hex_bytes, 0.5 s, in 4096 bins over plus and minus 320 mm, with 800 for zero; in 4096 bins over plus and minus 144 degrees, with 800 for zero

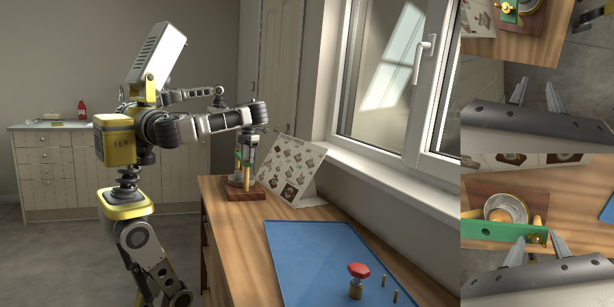R 89 352 1310, 0 100 -1, 49 -1 -87, 50. L -60 265 1617, 1 100 0, -99 1 -13, 36. Base. Camera 546, 1 24 97, 100 -3 0

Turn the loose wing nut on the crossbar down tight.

8008007FF80080080BFFF800800800800800800AB4800800800
